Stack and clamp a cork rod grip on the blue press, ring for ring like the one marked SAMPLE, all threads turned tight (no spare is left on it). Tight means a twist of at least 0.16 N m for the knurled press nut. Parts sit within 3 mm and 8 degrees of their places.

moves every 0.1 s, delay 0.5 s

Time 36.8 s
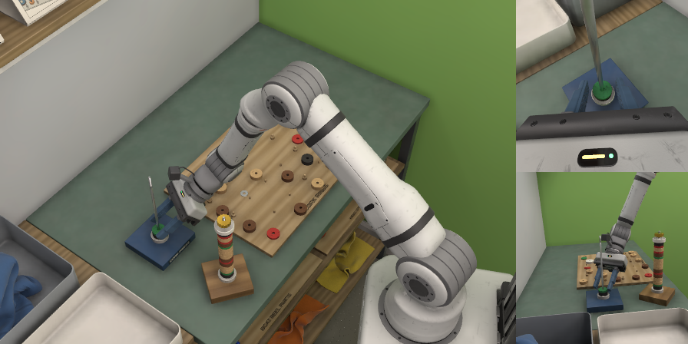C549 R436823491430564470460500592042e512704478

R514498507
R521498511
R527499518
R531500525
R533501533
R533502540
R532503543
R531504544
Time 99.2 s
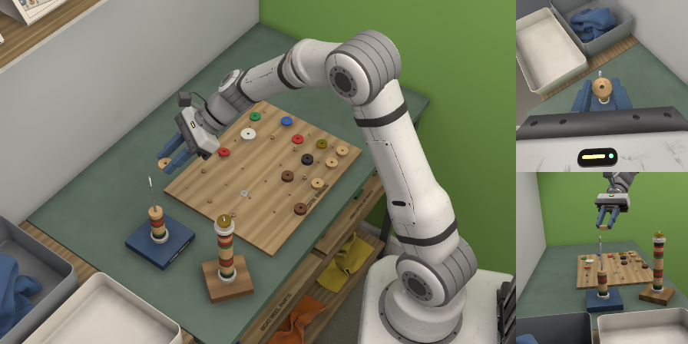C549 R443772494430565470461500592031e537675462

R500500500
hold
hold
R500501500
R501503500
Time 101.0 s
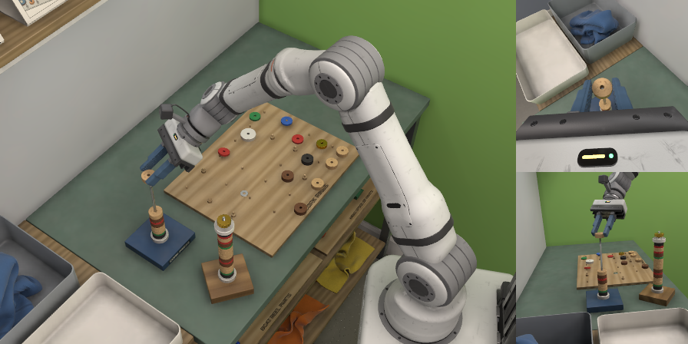C549 R436777491430564470461500592031e530678462

R500510500
R500520500
R500528500
R500537500
R500542500
R500541500
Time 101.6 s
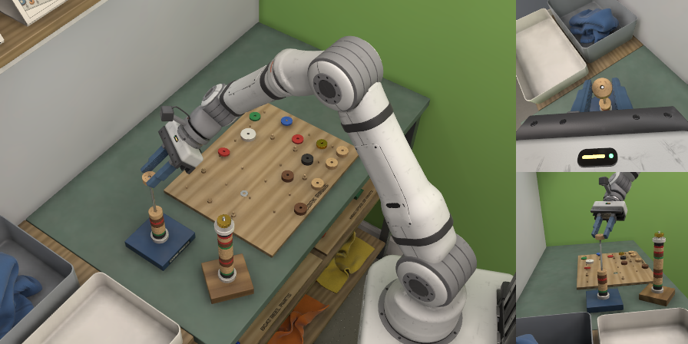C549 R436778491430564470461500592031e530678462

R500534500
R501524500
R501515500500500500512
R501507501
R500503500
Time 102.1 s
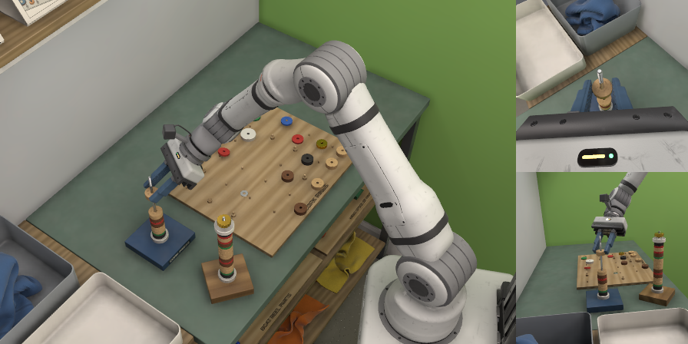C549 R436793491430564470460500592031e524685467

hold
R500500500
hold
hold
hold
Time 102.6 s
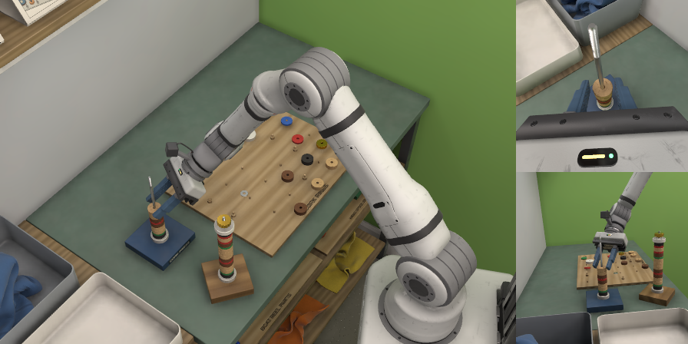C549 R436804491430564470460500592043e519692472

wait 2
R504499501
R508499503
R517499507
R525499512
R535501516
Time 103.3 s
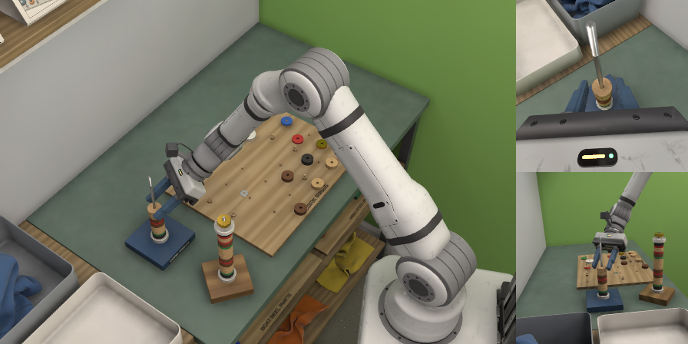C549 R436805491430564470460500592043e519692472

R543504519
R548509521500501500500
R551511523
R552513523500502499500
R553513523
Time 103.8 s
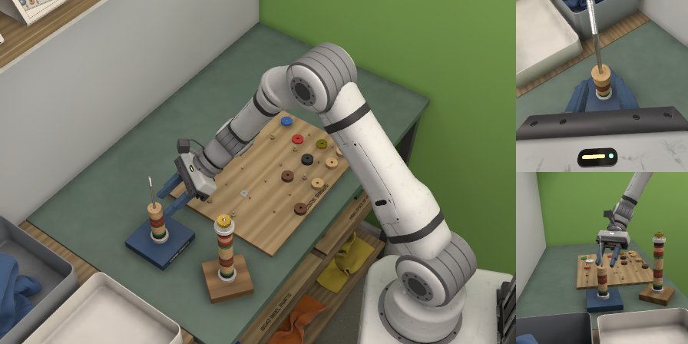C549 R444804494429564470461500592043e522690473

R552514523
R552514523500501500500
R552514523500502500500
R552513522
R552513523500502499500
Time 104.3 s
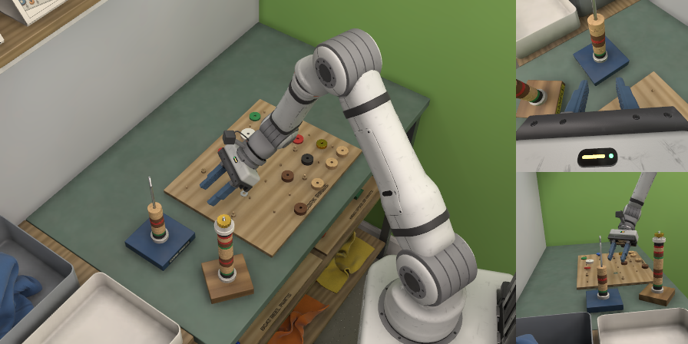C549 R468809505429564471463500593043e534690482

R552513523
R552514523
R552513523500501500500
R550513522500502500500
R546511521
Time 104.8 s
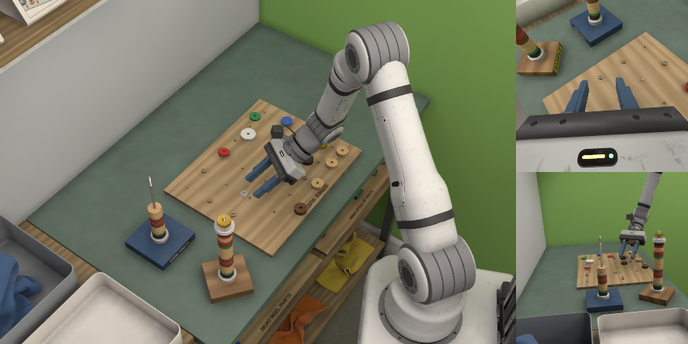C549 R495815516428564473465500594043e548693493

R538510517500501499500
R530508514
R520506509
R513503505
R506501502
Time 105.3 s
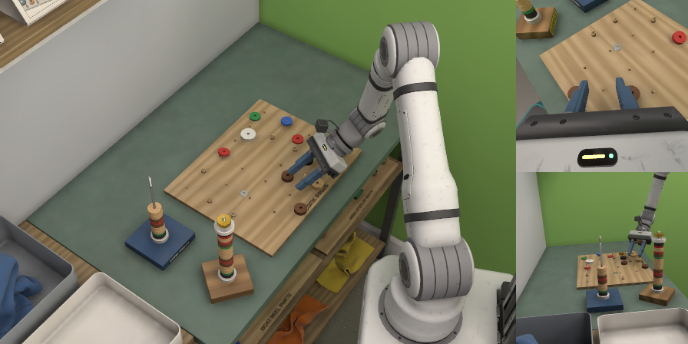C549 R520822527427564475467500595043e565699503

R502500501
hold
hold
hold
R499504500
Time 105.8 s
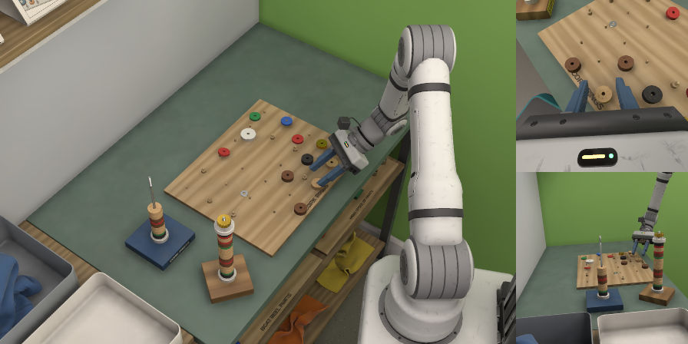C549 R532825532427564475468500595043e575703506

R499508500
R500513500
R500515500
R500514500500501500500
R499510500
R500505500
hold
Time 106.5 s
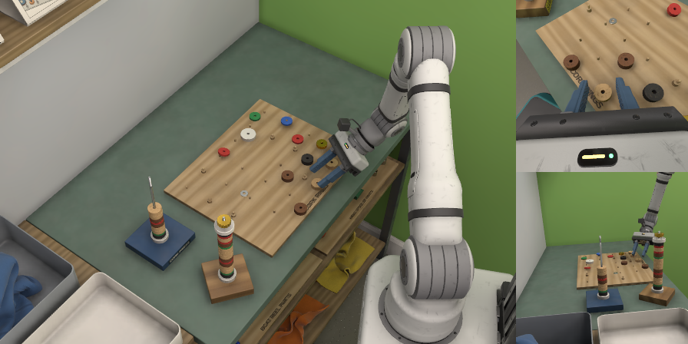C549 R532827532428564475468500595043e575704507

hold
R500500500500500500460
R500500500500500500460
R500500500500500500460
hold
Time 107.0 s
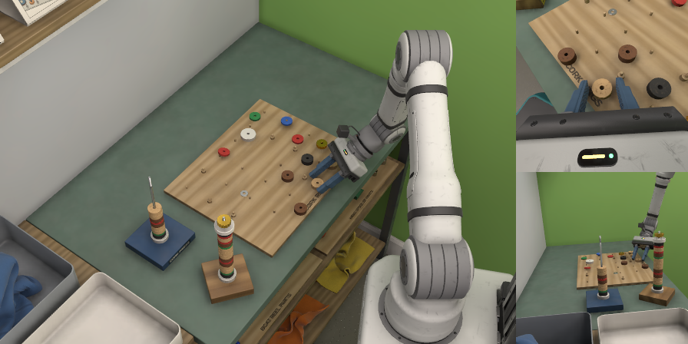C549 R532832532427564476469500595043e575709510

R500499500
R500496500
R500491499
R498483499
R494475497
R484471493500499500500
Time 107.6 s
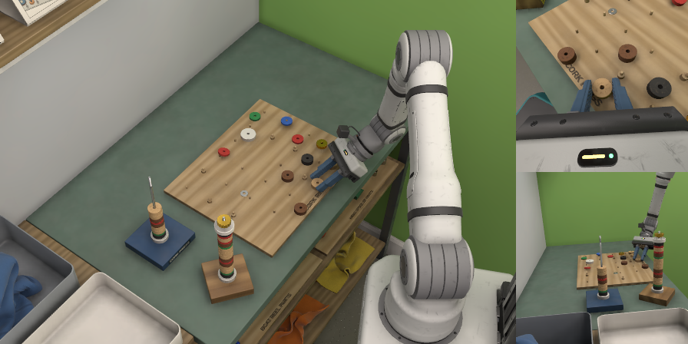C549 R532833532427564476469500595031e575709510

R472470488
R462470483500499501500
R457470481500499501500
R455471480500498501500
R455472480
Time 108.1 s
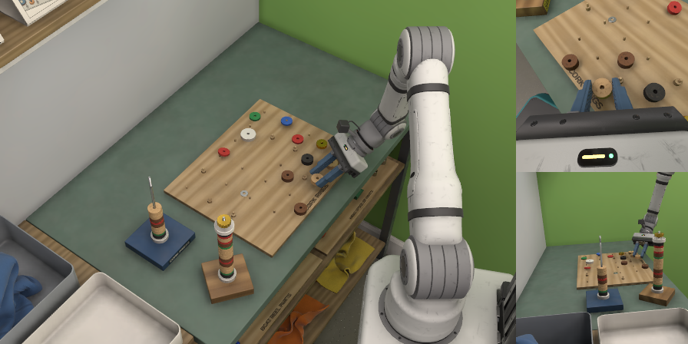C549 R531826532427565476469500595031e574704507

R455471480500499500500
R455471480500499500500
R455470480500498500500
R455471480
R455471480500499501500
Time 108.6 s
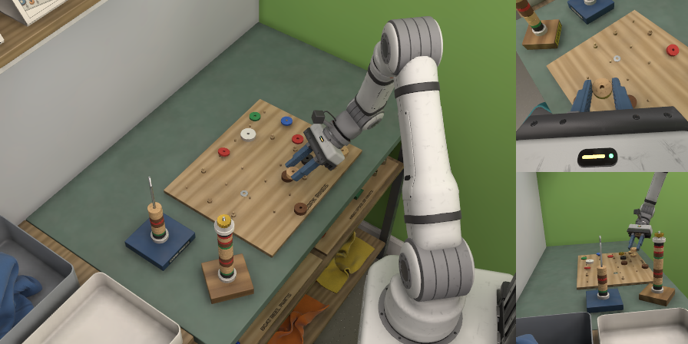C549 R513812524428564475467500594031e563691496

R455471480500499501500
R455471480
R455471480500498501500
R455471480
R455471481
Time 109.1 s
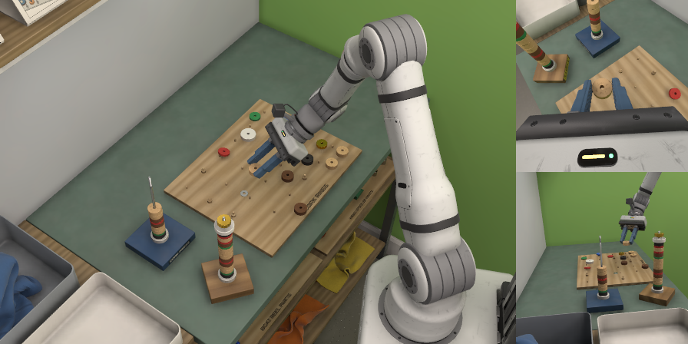C549 R491797514429565473464500593031e551681482

R455471480499499500500
R455472480499498500500
R455479480
R457486481500499501500
R463495483
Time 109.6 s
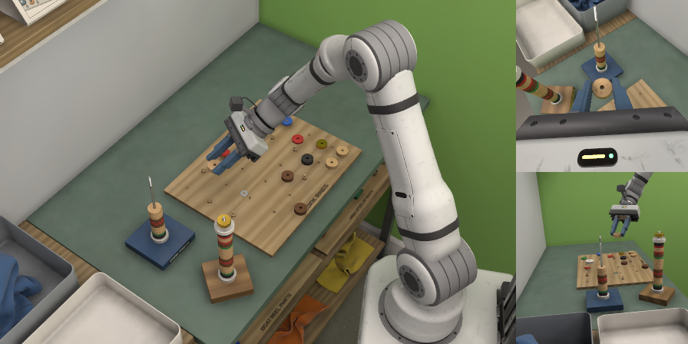C549 R468783504429565471462500593031e544676470

R471500487
R481503491
R488502495
hold
hold
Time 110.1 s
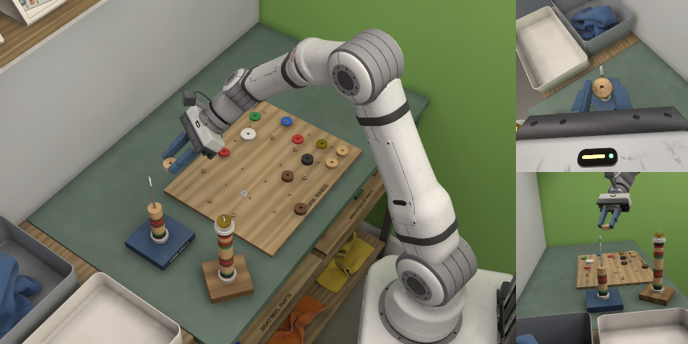C549 R445772495430565469460500592031e537674461

R500500500
hold
hold
R500501500
R501502500
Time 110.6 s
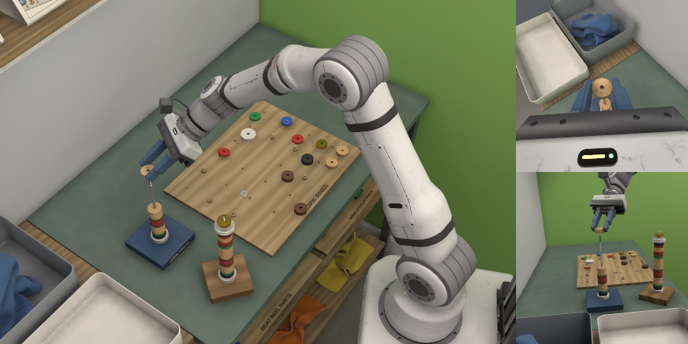C549 R436773491430564470460500592031e532676460

R501504500
R500505500
R500505500
R500505500
R501505500
R500505500
R500505500
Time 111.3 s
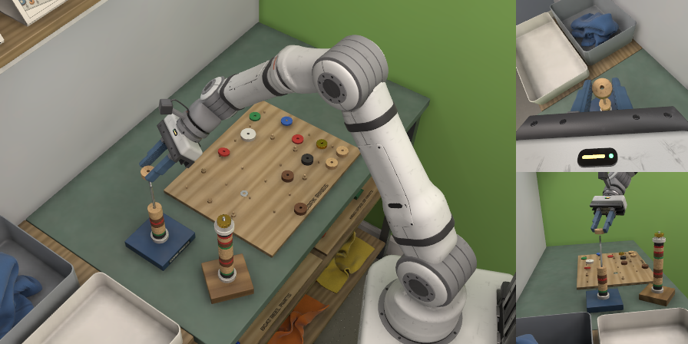C549 R436773491430564470460500592031e532677461

R500505500
hold
R500502500
hold
R500500500
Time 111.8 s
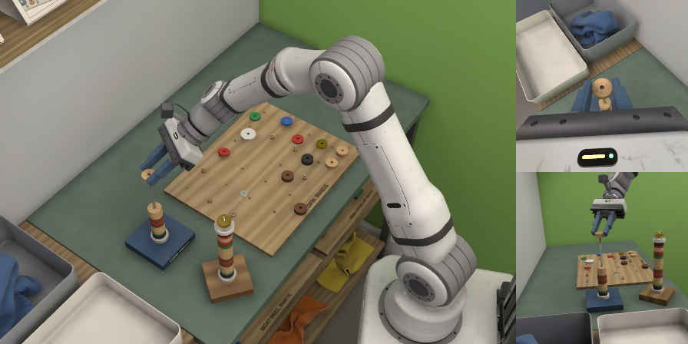C549 R436776491430564469460500592031e530678462

hold
R500500500
R500505500
R500513500
R501526500
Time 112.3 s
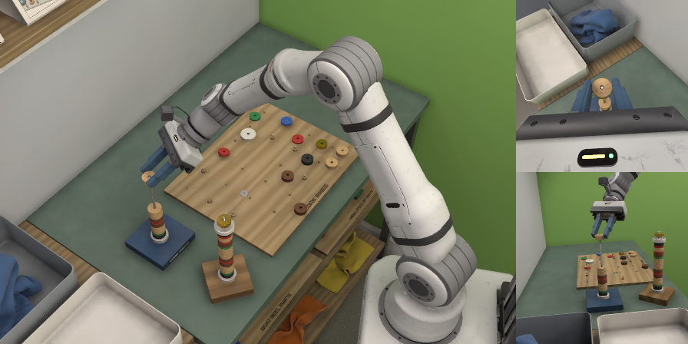C549 R436778491430564469460500592031e530678462

R500537500
R500544500
R500542500
R501532500
R501521500500500500512
R500510500
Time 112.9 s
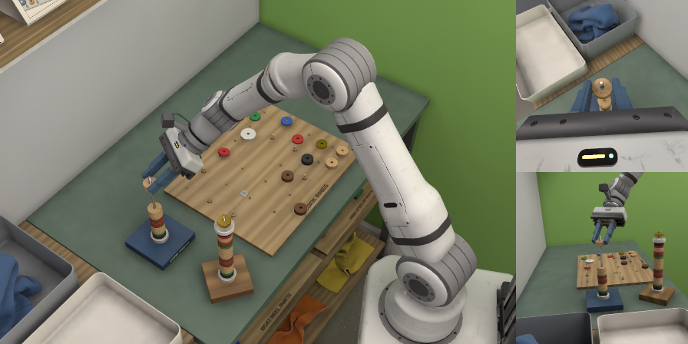C549 R436783491430564469460500592031e528681464

R500504500
hold
hold
hold
hold
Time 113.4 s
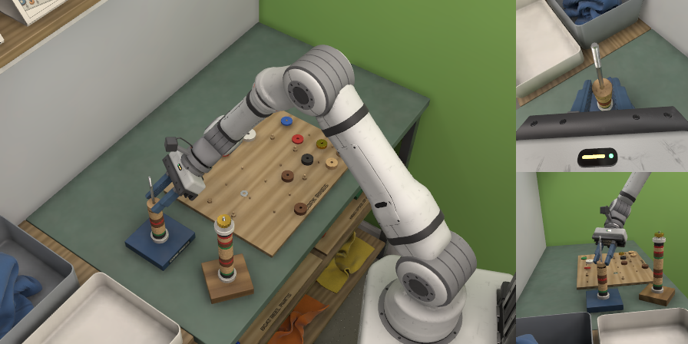C549 R436801491430564469460500592034e521689470

hold
R504500502
R509499504
R517498509
R524498515500501500500
R529502526500502500500
R530506536500503500500
R529510545500504499500
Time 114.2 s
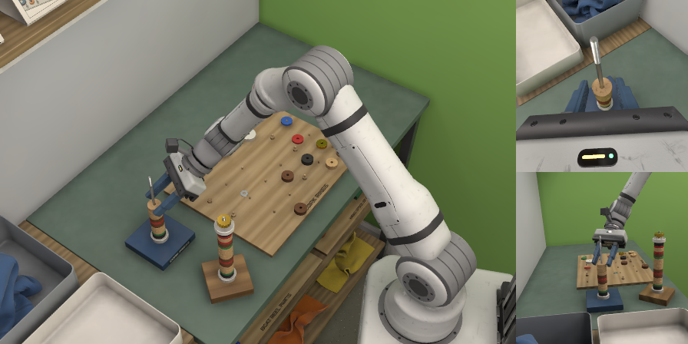C549 R437802491430564469460500592043e520690471

R526512551500505499500
R525513554500505500500
R524514554500505500500
R524514553500506500500
R524513553501506500500
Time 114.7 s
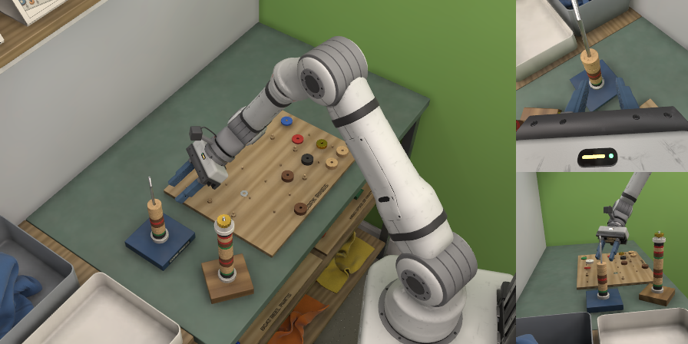C549 R450802503429564471463500593043e527689476

R525513553501506500500
R525513554500506500500
R524514554500506500500
R524514554500505500500
R524513554501505500500
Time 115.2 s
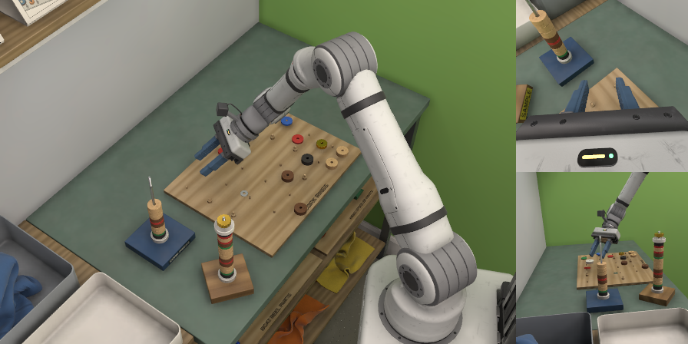C549 R462809529427564478472501596043e534698490

R525513554501506500500
R525513553500506500500
R524514553500506500500
R523513551500505500500
R522512548501505500500
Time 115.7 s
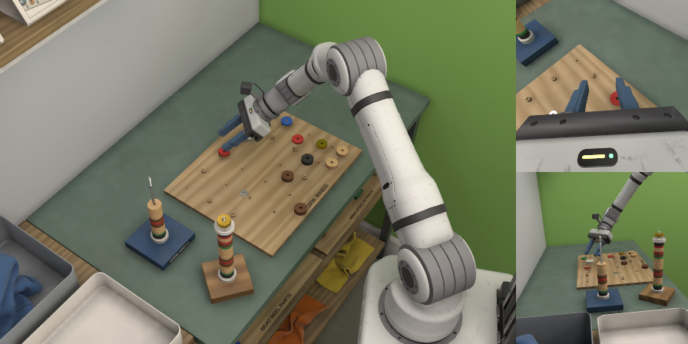C549 R475816556425564485480501598043e542710503

R519509540501505500500
R514507532501504500500
R509505522500503500500
R506504513
R503502506
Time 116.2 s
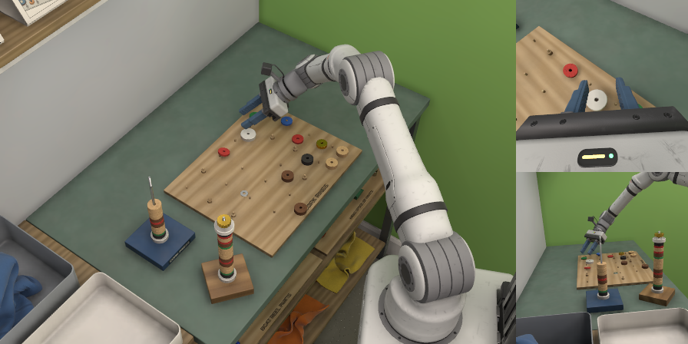C549 R486822580424564491488501599043e550727514

hold
hold
hold
R500503500
R499507500
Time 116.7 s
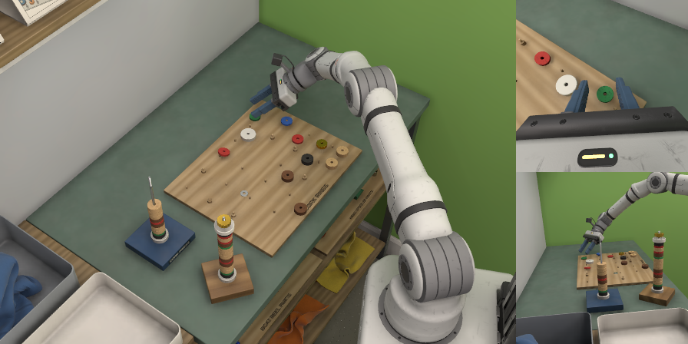C549 R493826594424565495494500600043e554740519

R499513500
R499515501
R500514501
R500510500
hold
R500501500
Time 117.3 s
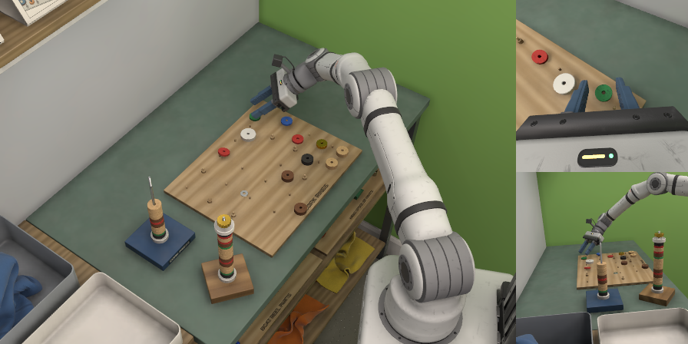C549 R493828595424565495494500600043e554741519

hold
R500500500500500500460
R500500500500500500460
R500500500500500500460
R500500500500500500460
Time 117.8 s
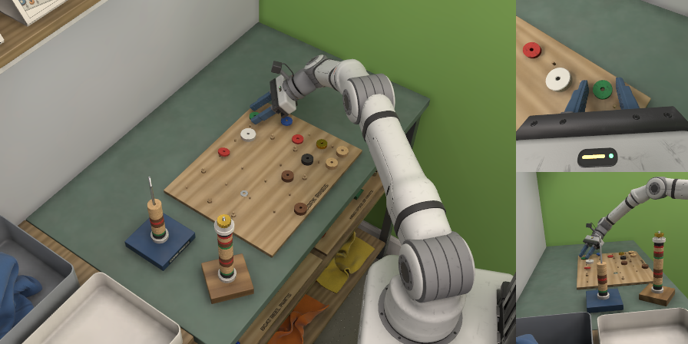C549 R493833595424564495494500600043e554746520

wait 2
R500498500
R500494500
R500487499
R499478497
R495473488500499500500
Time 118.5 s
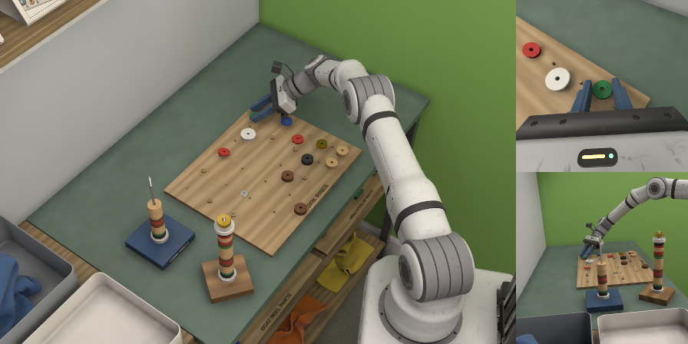C549 R493833595424564495494500600031e554746520

R489471476500498500500
R484472464500496500500
R480473457500495500500
R479474453500495500500
R478474452500495500500
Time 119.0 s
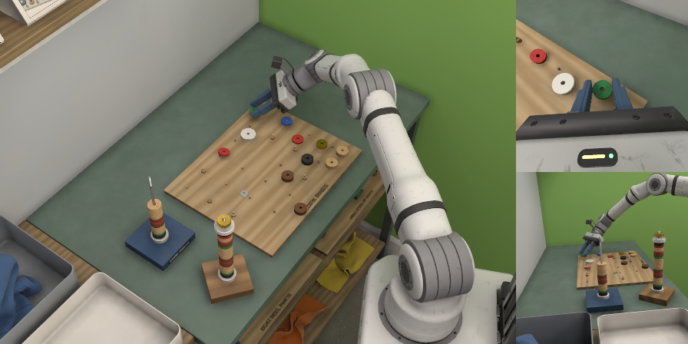C549 R492827594424564496494500600031e554742519

R479474452499495500500
R478474452499494500500
R478474453499494500500
R478474453500495500500
R479474453500495500500
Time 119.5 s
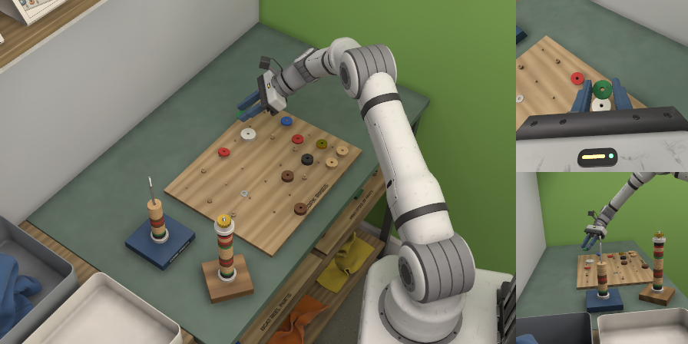C549 R483813575424564491488499599031e549720511

R479474452500495500500
R479474452500495500500
R478474452499495500500
R479474453499495500500
R479474453500495500500
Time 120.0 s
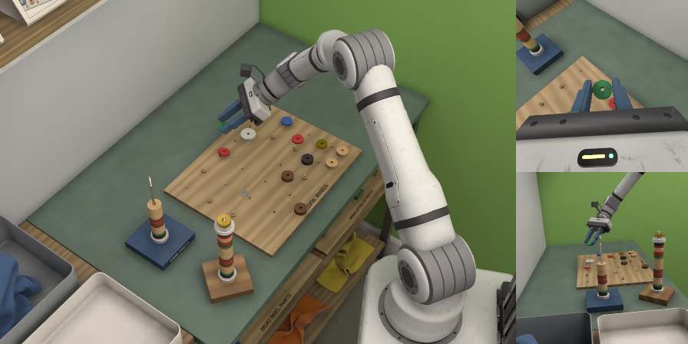C549 R472800551425564485480500598031e544701499

R479474452500495500500
R478474452500495500500
R478474453499494500500
R478474453499494500500
R477478455500495500500
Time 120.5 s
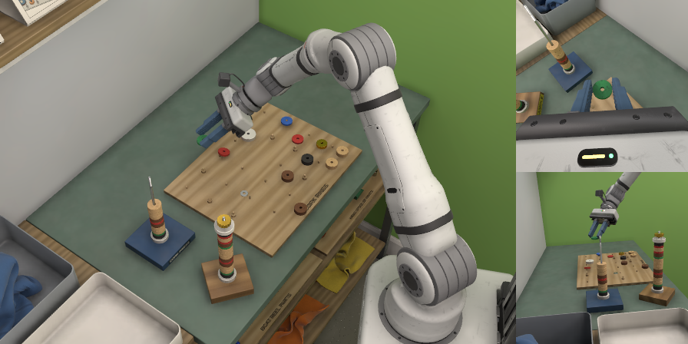C549 R461788528427564478472500596031e540687483

R473483459500496500500
R471491467
R472498477
R478502485
R485503492
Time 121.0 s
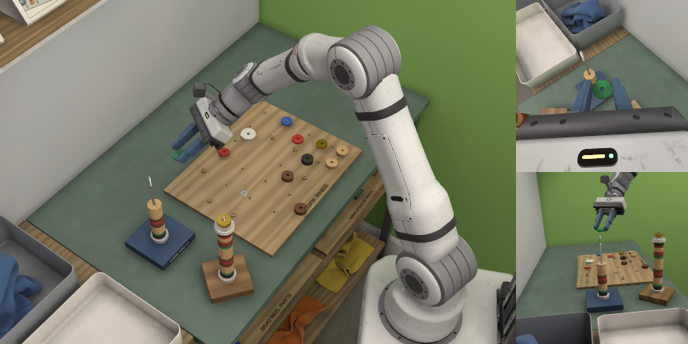C549 R450775504429565472463500593031e538677468

R492502496
R497501499
hold
R500500500
hold
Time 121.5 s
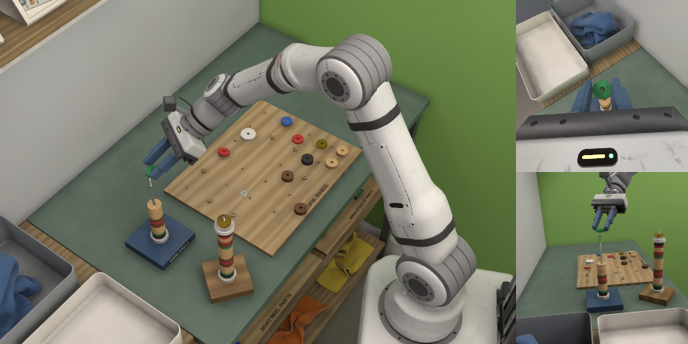C549 R437772491430565470460500592031e533676460

hold
R500502500
R500504500
R500505500
R501504500
R501504500
R500504500
R500504500
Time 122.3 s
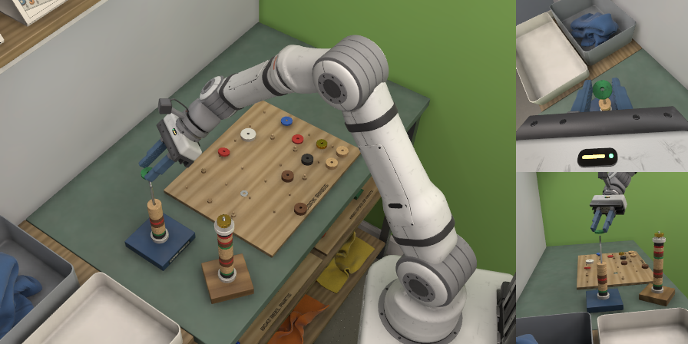C549 R436773491430565470461500592031e532677460

R500504500
hold
hold
R500500500
hold
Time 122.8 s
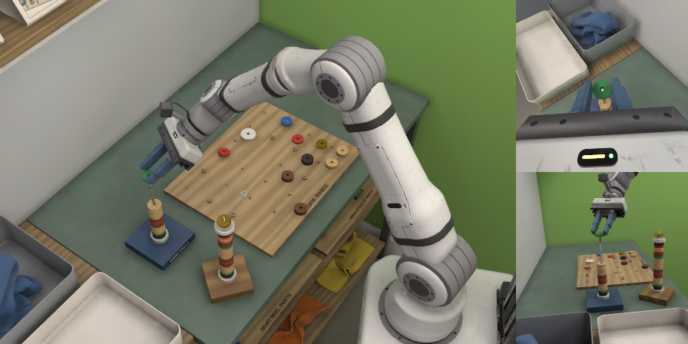C549 R436775491430565470461500592031e531677461

hold
R500505500
R500512500
R500524500
R500534500
R500539500
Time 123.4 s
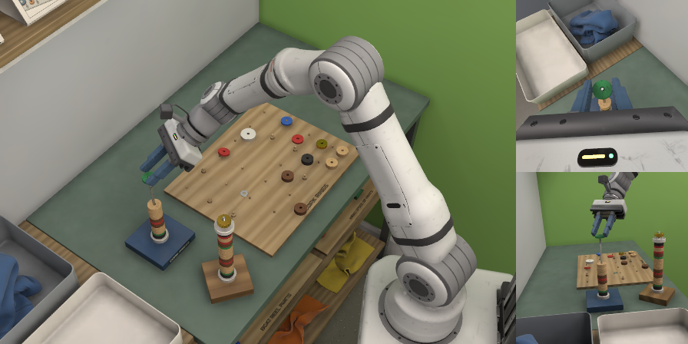C549 R436776491430565470461500592031e530678462

R500538500
R501529500
R500520500500500500512
R500510500
hold
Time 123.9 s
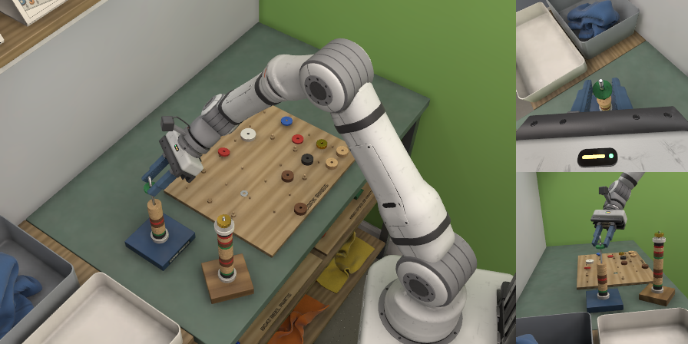C549 R436787491430564470461500592031e527681465

hold
hold
hold
hold
R504500502
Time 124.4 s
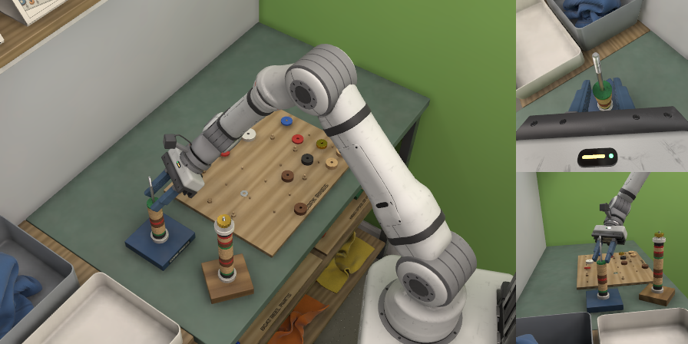C549 R436798491430564469460500592039e521688469

R509499504
R517499507
R524499510
R533502513
R541506514
R548513514
R551517513
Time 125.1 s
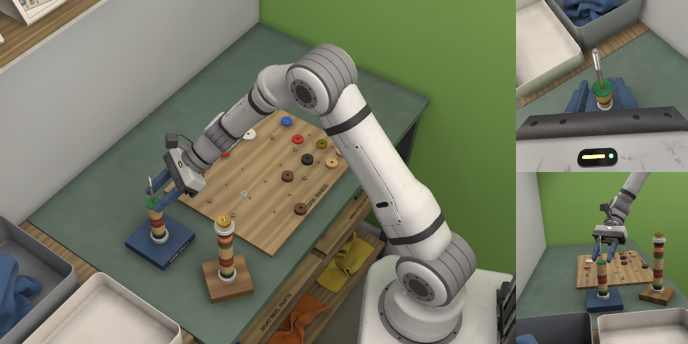C549 R437798491430564470460500592043e522688470

R552520512
R552520512
R553520512
R553520512
R552520512
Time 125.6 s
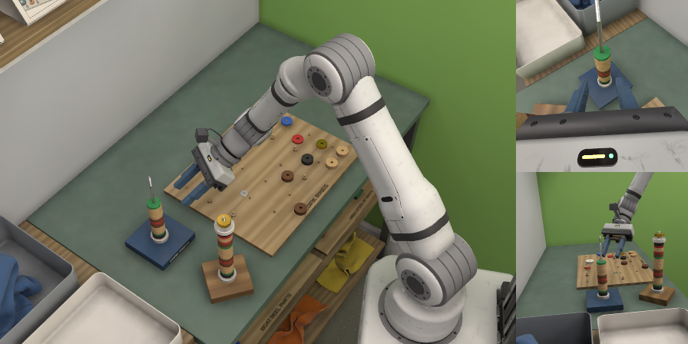C549 R454800497430564470461500592043e530686475

R552520512
R552520513
R551519513
R549519512501500499500
R545517511
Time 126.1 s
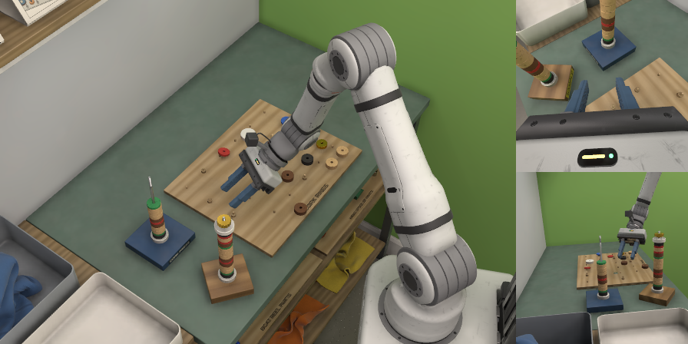C549 R481810503429564470461500592043e541688485

R538515509
R530512507
R520508504
R512504503
R505502501
